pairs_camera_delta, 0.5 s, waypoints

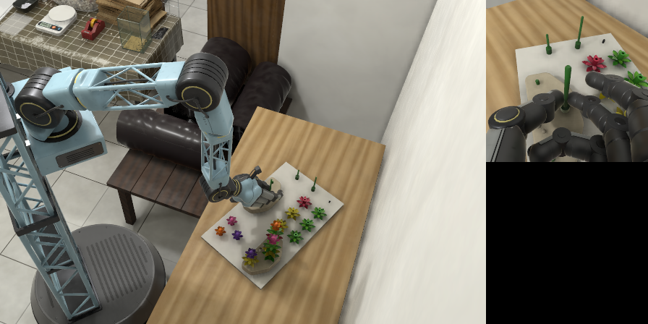R 94 107 1864, 67 10 74, 47 70 -53, 2, tips 0 -15 176, 30 32 178, 0 10 178, -30 -25 119. Base. Camera 2470, 4 -62 -79

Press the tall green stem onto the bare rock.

position x=+0 y=+8 z=+11 grip=-2 thumb thumb_x=+0 thumb_y=+2 thumb_z=-1 index index_x=+0 index_y=+0 index_z=+0 middle middle_x=+0 middle_y=-3 middle_z=-1 ring ring_x=+0 ring_y=+0 ring_z=+0 | base forward=+0 left=+0 turn_left=+0.0
